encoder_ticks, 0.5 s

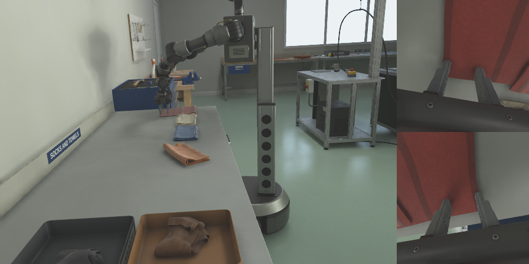R joints 76 -3 -127 40 -55 17 41, 617 -116 843, 0 0 -100, 98 20 0, 40. L joints 76 -1 -120 55 -58 5 73, 570 77 843, 0 0 -100, -98 -20 0, 40. Torso joints 869. Base. Camera -93 2215 1321, 19 -94 -27, -98 -18 -5
2911,2011,607,2498,1422,2237,2517,40,2915,2036,683,2672,1390,2103,2875,40,869,0,0,2048

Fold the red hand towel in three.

2901,2006,601,2481,1428,2241,2512,40,2906,2029,678,2652,1396,2108,2867,40,869,0,0,2048
